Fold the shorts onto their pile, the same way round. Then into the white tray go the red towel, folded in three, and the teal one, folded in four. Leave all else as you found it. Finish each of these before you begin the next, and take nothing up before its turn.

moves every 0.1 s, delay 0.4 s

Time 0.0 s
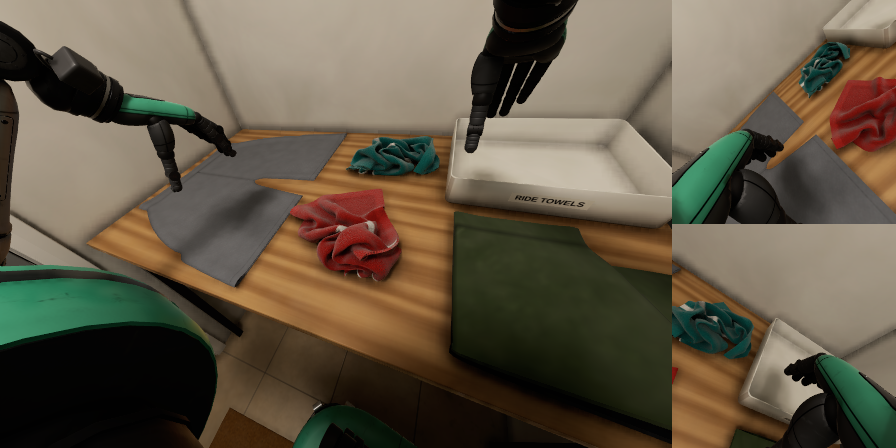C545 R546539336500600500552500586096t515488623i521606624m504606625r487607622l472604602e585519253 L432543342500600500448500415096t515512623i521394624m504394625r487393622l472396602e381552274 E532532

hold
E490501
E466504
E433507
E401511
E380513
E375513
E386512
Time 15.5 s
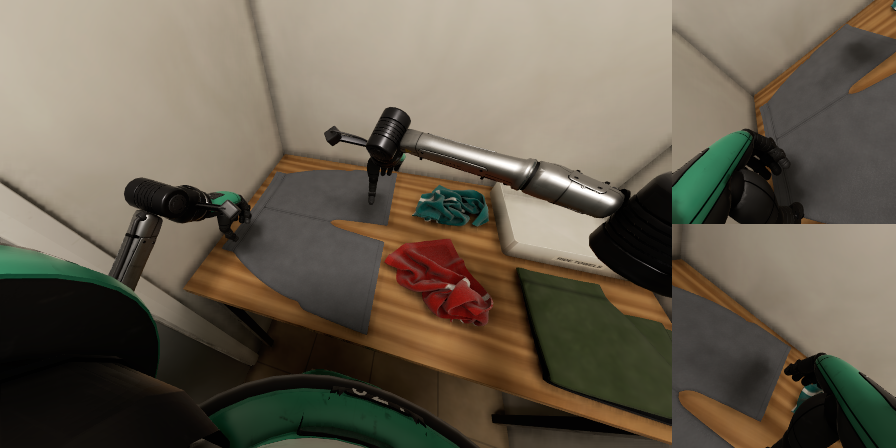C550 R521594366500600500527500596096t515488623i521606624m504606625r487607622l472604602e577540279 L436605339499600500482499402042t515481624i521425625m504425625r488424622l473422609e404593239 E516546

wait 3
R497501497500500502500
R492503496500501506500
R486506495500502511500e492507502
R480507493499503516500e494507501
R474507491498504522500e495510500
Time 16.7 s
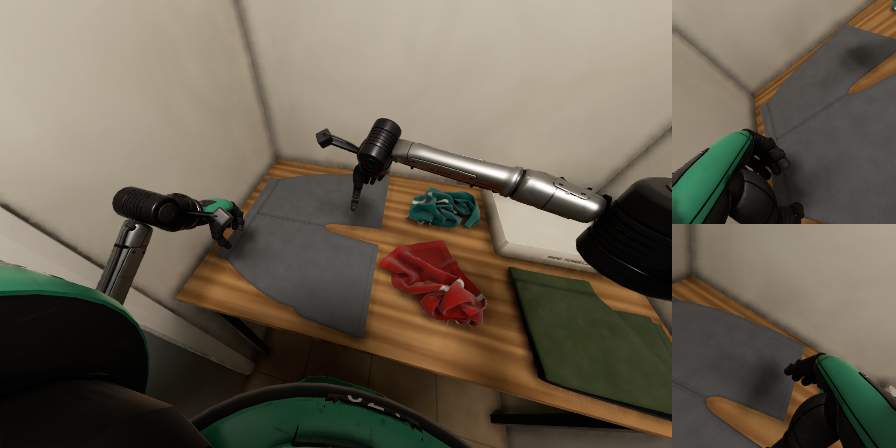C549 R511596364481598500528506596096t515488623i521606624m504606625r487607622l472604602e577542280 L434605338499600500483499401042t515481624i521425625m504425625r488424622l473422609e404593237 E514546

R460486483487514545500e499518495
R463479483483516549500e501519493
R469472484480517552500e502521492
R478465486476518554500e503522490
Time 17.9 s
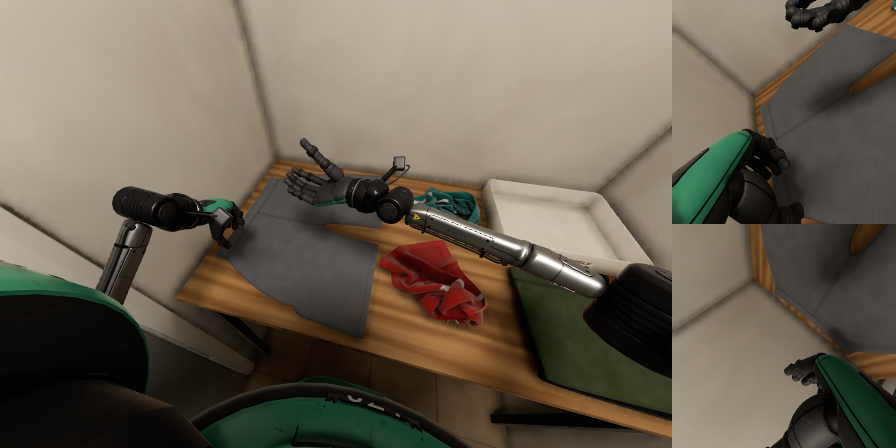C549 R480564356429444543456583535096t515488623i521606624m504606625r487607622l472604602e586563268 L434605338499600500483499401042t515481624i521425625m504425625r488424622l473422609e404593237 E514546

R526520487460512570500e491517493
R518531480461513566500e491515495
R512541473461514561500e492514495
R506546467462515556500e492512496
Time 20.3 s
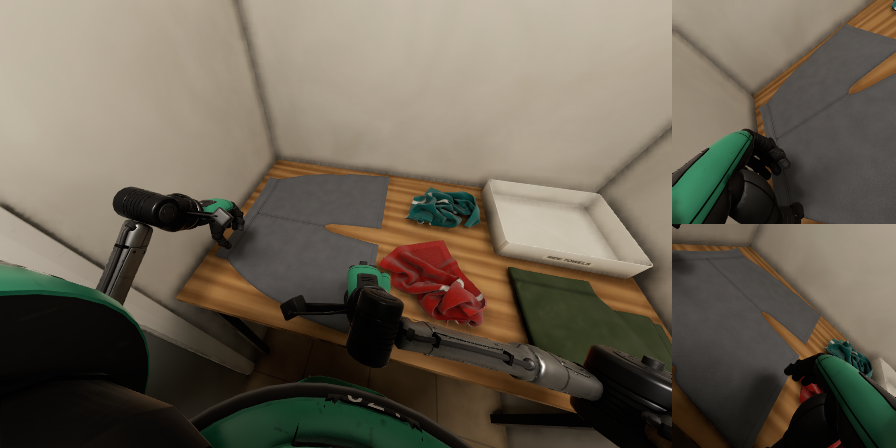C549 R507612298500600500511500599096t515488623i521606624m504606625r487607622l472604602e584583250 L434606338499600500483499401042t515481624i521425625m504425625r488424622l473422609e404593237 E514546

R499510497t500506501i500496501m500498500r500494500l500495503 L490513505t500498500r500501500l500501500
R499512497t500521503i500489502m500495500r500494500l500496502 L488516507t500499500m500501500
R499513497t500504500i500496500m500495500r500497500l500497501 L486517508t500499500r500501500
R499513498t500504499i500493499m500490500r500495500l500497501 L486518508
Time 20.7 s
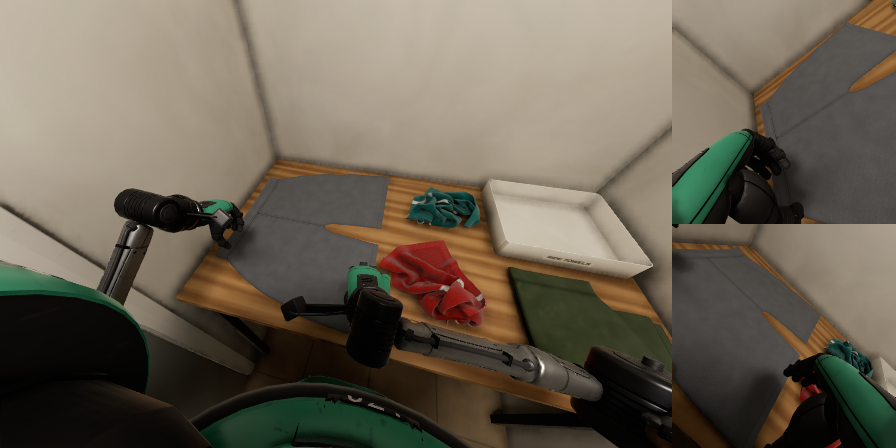C549 R507613298500600500511500599096t515491624i521603625m504604625r488604622l472603603e584583250 L432607339499600499484499401041t515481624i521425625m504425625r488424622l473422609e404593237 E514546

R499513497t500502498i500494499m500488500r500492500l500495502 L486518507t500499500r500501500l500501500
R499513497t500507499i500491499m500488500r500488500l500490503 L487518507i500501500m500501500
R499513497t500508500i500496500m500497500r500493500l500493502 L486518508i500501500r500501500
R499514498t501523498i500488499m500494499r500493500l500493501 L486518508t500495499i500503500m500501500
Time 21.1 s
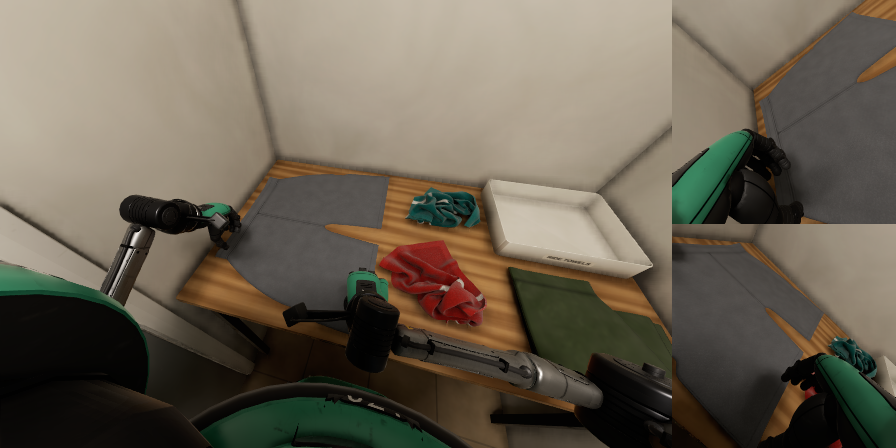C549 R507618298500600500511500599078t515503626i521594626m504598625r488598622l472597606e584584248 L427614343499600499484499401040t515480624i521426625m504426625r488425622l473423609e404593237 E514546

R499514498t500502500i500496500m500495500r500497500l500494500e502498502 L487517508t500499500i501500500l500501500
R500512497t500501500i500495500m500490500r500492500l500494500e502497503 L489516507501500499500i500501500
R500510498t499501500i500495500m500490500r500492500l500494500 L490514505i500499500
R499508498t500503500i500495500m500495500r500495500l500494500 L492510503
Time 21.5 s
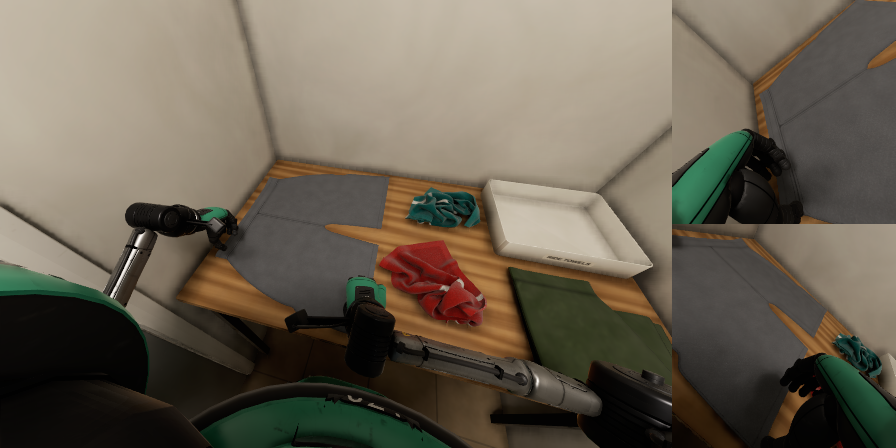C549 R506623297500600500511500599061t515511625i521586625m504587625r488586622l472588609e585586246 L421621347499600499484499401038t515480624i521427625m504427625r488426622l472424609e403593238 E514546

R499506498t500503500i500495500m500496500r500495500l500495500 L494507501
Rt500502500i500498500m500499500r500496500 L497504500
Rt501514497i500493499m500496499
Rt500502500i500498500m500499500
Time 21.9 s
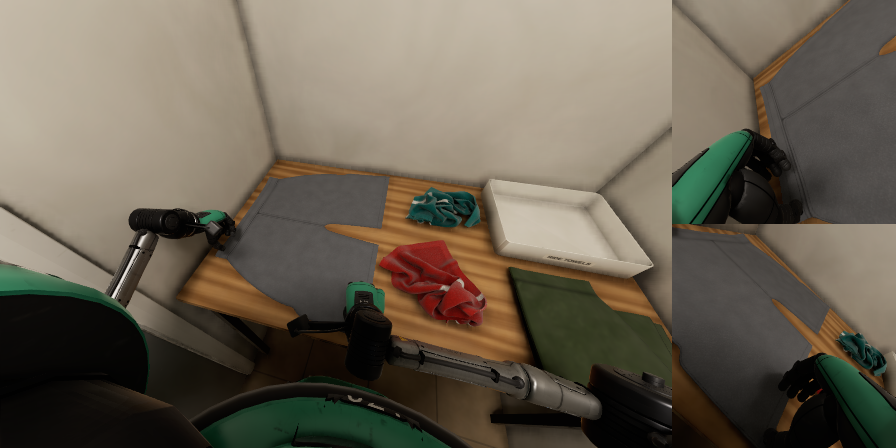C549 R506628297500600500511500599043t515518624i521577625m504575625r488578622l472579609e585586246 L417627350500600500483500401036t515479624i521427625m504427625r488426622l472425609e403592239 E514546

Rt500510498i500494499m500496500
Rt499494502i500502501m500501501
Rt500495501
hold
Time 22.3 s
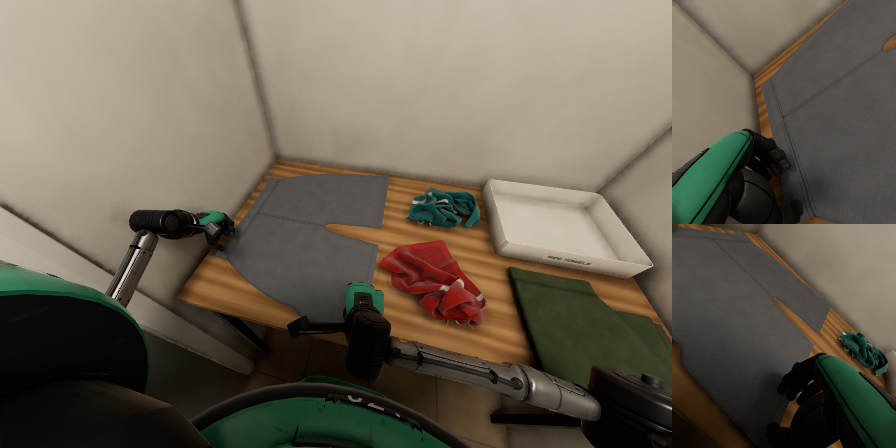C549 R506628297500600500511500599030t516526623i521571625m504572624r488573622l472576609e585586245 L416628351500600500484500401037t515479624i521427625m504427625r488426622l472425609e403592240 E514546

Ri500501500
Rt500499500
hold
hold
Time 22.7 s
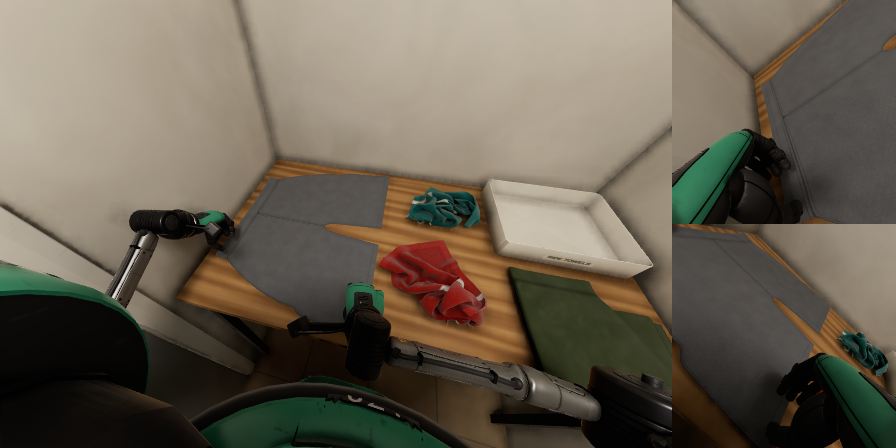C549 R506628297500600500511500599034t515523624i521572626m504572625r488573622l472576609e585586245 L416628351500600500484500401037t515479624i521427625m504427625r488426622l472425609e403592240 E514546

hold
hold
R499502497 L500501497
L500502496
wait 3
R500503498 L499503499
R500505498 L499505499
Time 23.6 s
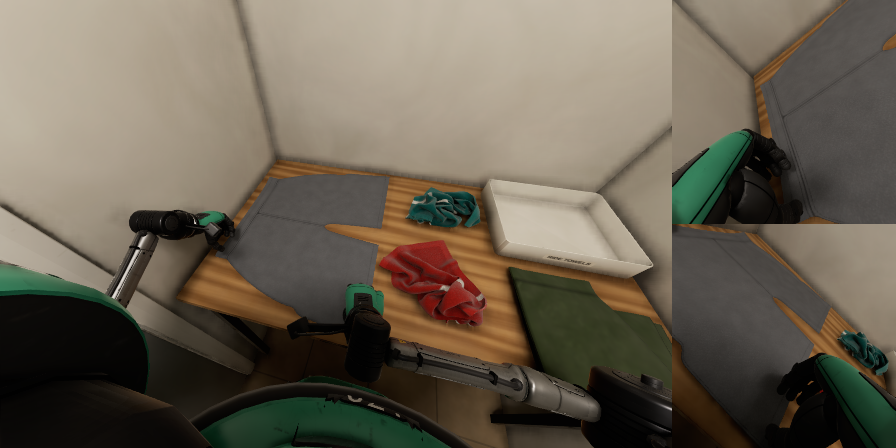C549 R506629297500600500511500599036t515521624i521572626m504572625r488573622l472576609e585586245 L416629351500600500484500401037t515479624i521427625m504427625r488426622l472425609e403592240 E514546

R500508498499501500500 L499507499500501500500
R501510499 L499509499499501500500
R501512499500501500500 L498512500499501500500
R501513499500502499500 L498513500499502500500
R501513499 L499512499
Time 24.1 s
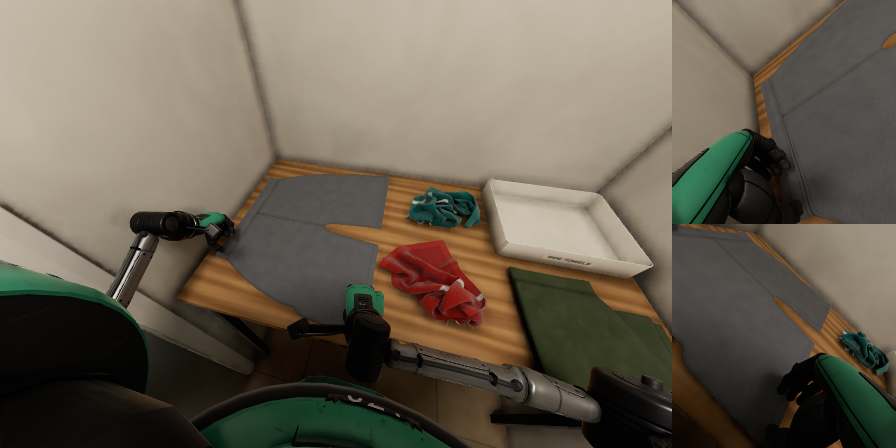C549 R506629296500600500511500599036t515521624i521572626m504572625r488573622l472576609e585586245 L415630351500600500484500401037t515479624i521427625m504427625r488426622l472425609e403592240 E514546

R501511499499501500500 L498510499500501500500
R501509498 L498508499500501500500
R501506498 L499506499
R500503499
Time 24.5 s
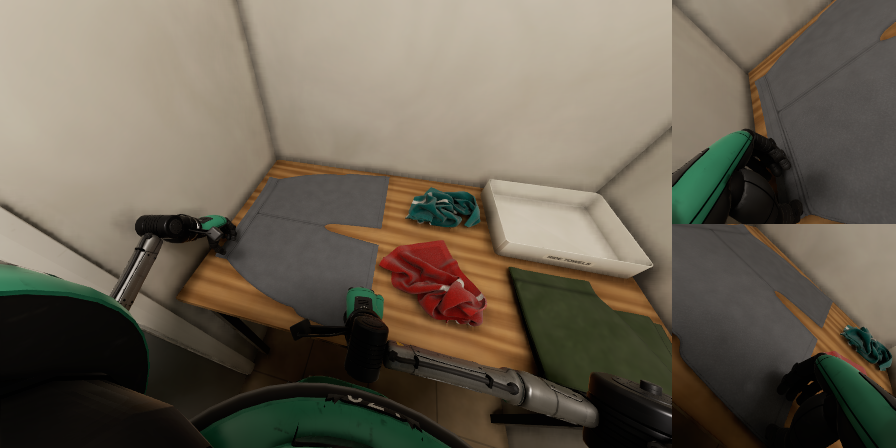C549 R507634297500600499514501599036t515521624i521572626m504572625r488573622l472576609e584587243 L415634351500600498481498402037t515479624i521427625m504427625r488426622l472425609e403592241 E514546

hold
R499501499
hold
hold
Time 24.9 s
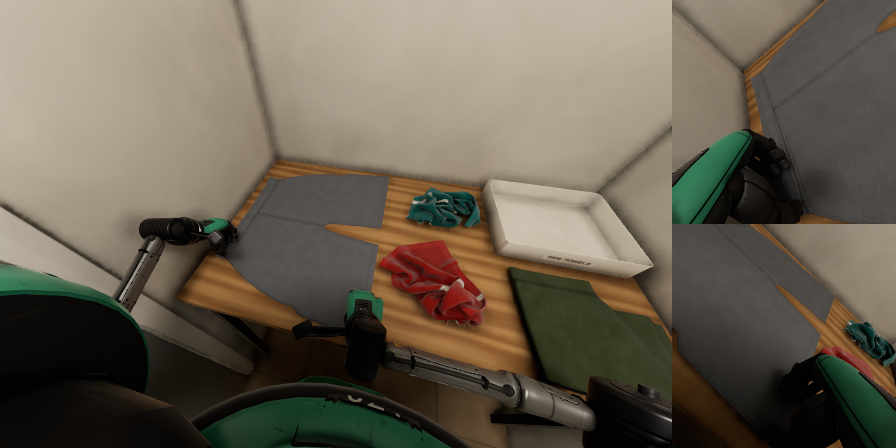C549 R507637296500600498515502599036t515521624i521572626m504572625r488573622l472576609e584588242 L414637352499600498480498402037t515479624i521427625m504427625r488426622l472425609e403592241 E514546

R500502498 L500502498
R500504498 L500504498
R500505498 L500504498
R500504498 L500504498
R500504499 L500504498
R500505499 L500505498
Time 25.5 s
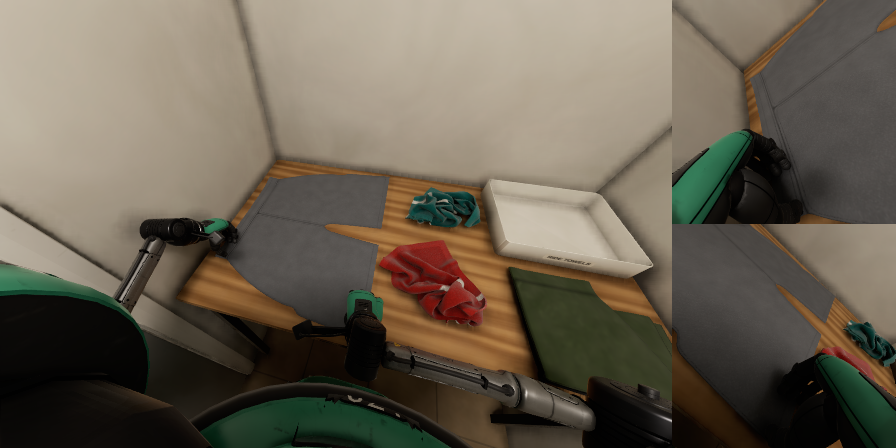C549 R507638297500600498515502599036t515521624i521572626m504572625r488573622l472576609e584588242 L414638352499600498480498402037t515479624i521427625m504427625r488426622l472425609e403592241 E514546

R499505498 L500505498
R499504498 L500505498
R499504498
R499505498 Li500500501
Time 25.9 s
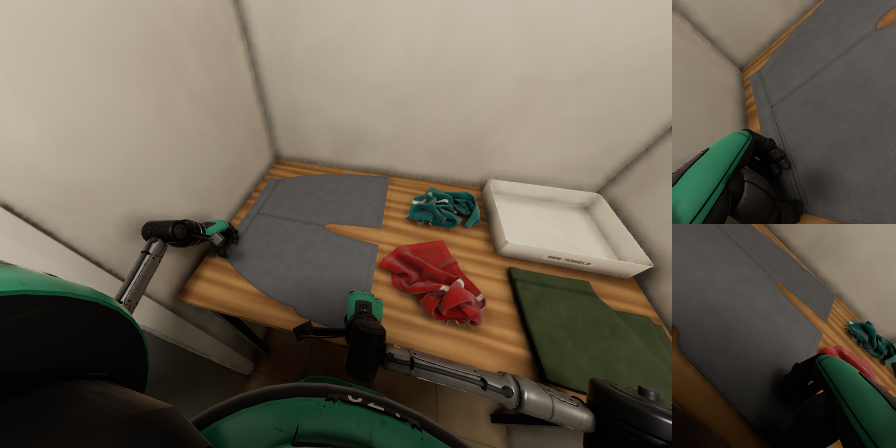C549 R507639297500600498515502599036t515521624i521572626m504572625r488573622l472576609e584588242 L414639352499600498480498402037t515479624i521427625m504427625r488426622l472425609e403593241 E514546

R499505498
L500505497
R499505498499500500500 Li500499500
R499504498
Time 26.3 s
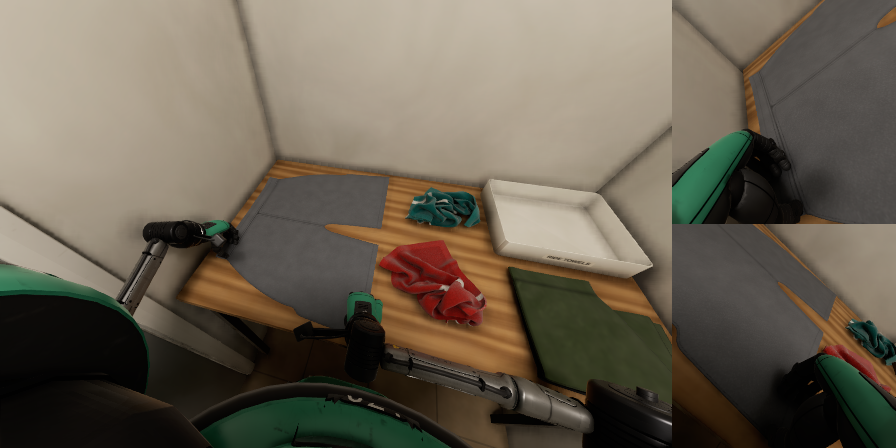C549 R507640297500600498515502599036t515521624i521572626m504573625r488573622l472576609e584588242 L414639352499600499480499402036t515479624i521428625m504428625r488426622l472425609e404593241 E514546

hold
Ri501501500 Li500499500
hold
Lm499499501
hold
Lm500498501
Rt500502500i500498500m500499500r500498500l500497500 Lt500498500i500501500m500501500r500503500l500502500
Rt500507499r500494500l500494500 Lt500493499i500503500r500507500l500506500
R499505498t501514497i500494499m500497499 Lt501486497i500506499m500503499
Rt501518495i500491498m500495499r500496500l500496500 Lt501483496i500509498m500505499l500504500
R500504497t501515496i500490498m500495499r500498500 Lt501485496i500510498m500505499r500502500l500503500
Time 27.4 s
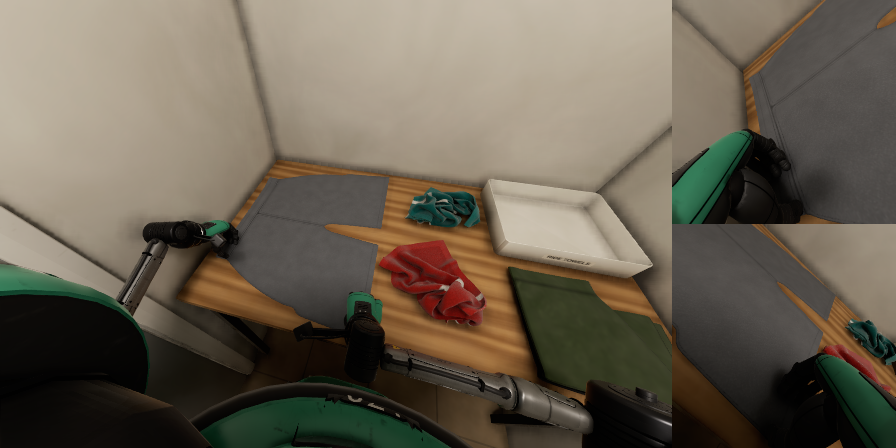C549 R507640297500600499515501599036t515521624i521572625m504572625r488573622l472575609e584589242 L414639352499600499480499402036t515479624i521428625m504428625r488426622l472425609e404593241 E514546

Rt501512496i500491498m500495499r500497500l501497500 L499505497t501489496i500509498m500505499r500502500l500503500
R500504497t501510497i499491498m500495499r500497500l501497500 Lt501492498i500508499m500504500r500503500l500503500
Rt500506499m500496500r500497500l500497500 Lt500496499r500503500l500503500
R499504498t500500501i500497500r500497500l500497500 Lt499500501m500502501r500504500l500503500
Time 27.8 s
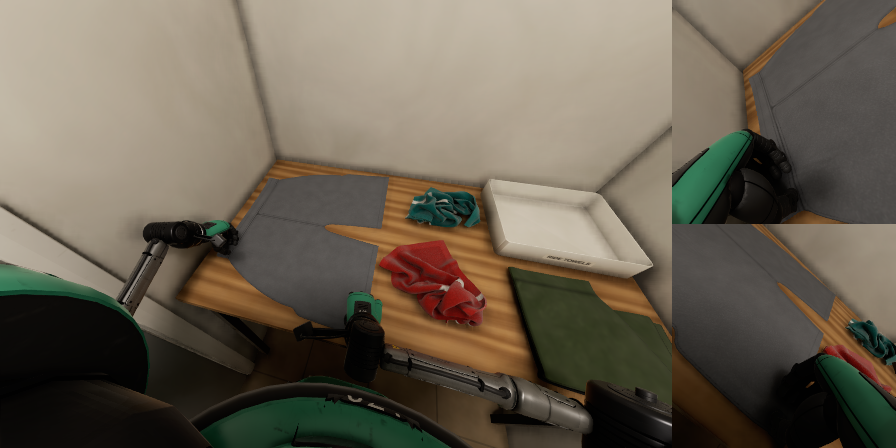C549 R507641297500600499515501599015t516537621i521567624m504568624r488567622l472569609e584589242 L414640352500600499480499402016t516463621i521433624m504432624r488433622l472431609e404593241 E514546

Rt499496502i500499501m500499501r500497500l500497500 L499505497t499505502i500502500r500504500l500504500
Rt499494503i500500501r500497500l500497500 Lt499507503i500500501
R500505497t499493503i500501501m500500501r500497500l500497500 Lt499507503m500499501r500503500l500503500
Rt499494502 Lt499506502i500499501
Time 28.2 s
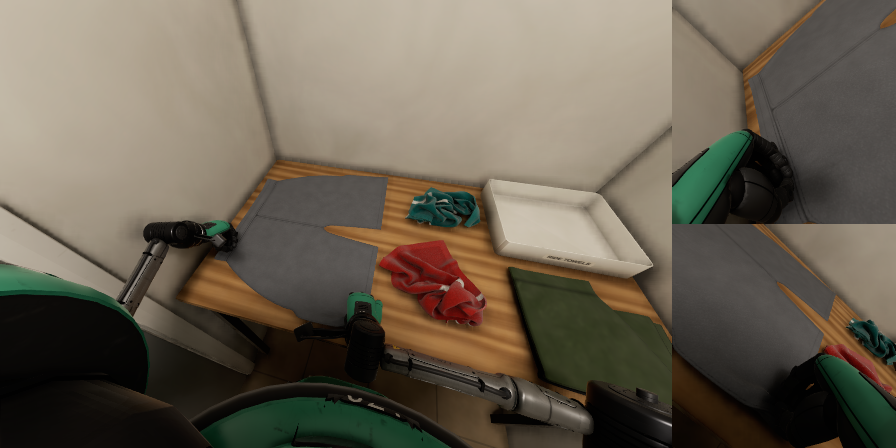C549 R507641297500600498515502599001t517546619i520560623m504563623r488564622l472566609e584589242 L414640352500600499480499402001t517454619i521439624m504438623r488437622l472435609e404593241 E514546

Rt499494502i500502501r499500500l500500501 L499506496t500505502i500498501m500498501r500499500l500499500
Rt499492502m500500501r500503500l500503500 Lt500507502m500499501r500496500l501496500
R500504497t500497501i500503501m500502501r500499500l500499500 Lt500506502i500498501
Rt500503500i500501501m500501501 L499505497t499506502m500499502l500498500
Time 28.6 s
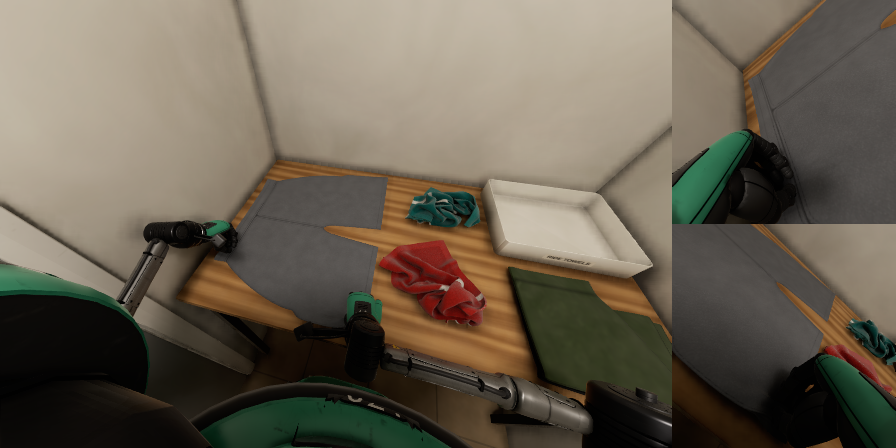C549 R507641297500600499515501599006t516540622i520559624m504562624r488560622l472562609e584589242 L414640353500600499480499402007t516461622i521440624m504439624r488441622l472439609e404593242 E514546

R500505498t501507498i500499500m500499500r500498500l500498500 Lt499506502i501497502m500498502
Rt501509497i500497499m500498500 Lt500503501i500499501m500500501r500502500l500502500
Rt502515494i500492498m500496499r500499500l500499500 Lt500497499i500499500r500506500l500506500
Rt502516493i500491497m500495498 Lt501489496i500504498m500503499r500506500l500506500
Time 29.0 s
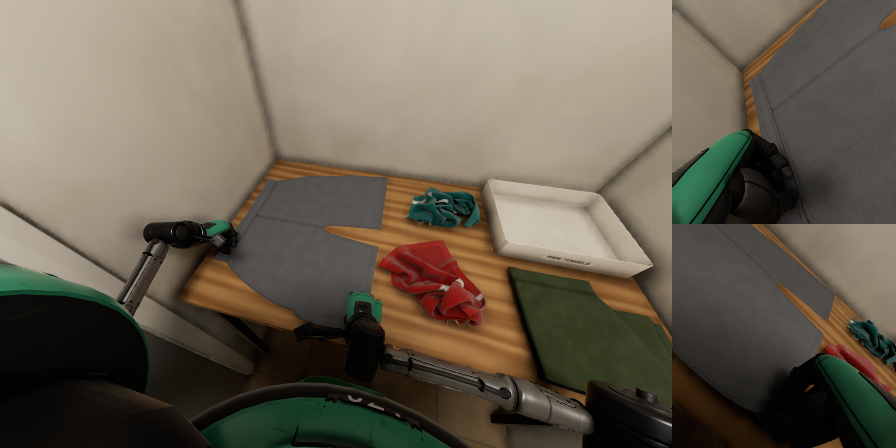C549 R507641297500600499515501599010t515537623i520560624m504563624r488560622l472562609e584589242 L414640352500600499480499402011t515465623i521440624m504439624r488438622l473436609e404593241 E514546

Rt503524487i500485494m500492497 Lt502480493i500509497m500505498
R499504497t504526485i499484493r500499500l500499500 Lt503474488i499514495m500507497
R499504497t504527485i499483493m500494498 Lt503475486i499515494m500507497
Rt504526484i499482492r500498500l500499500 Lt504477486i499517493m501506498r500501500l500501500
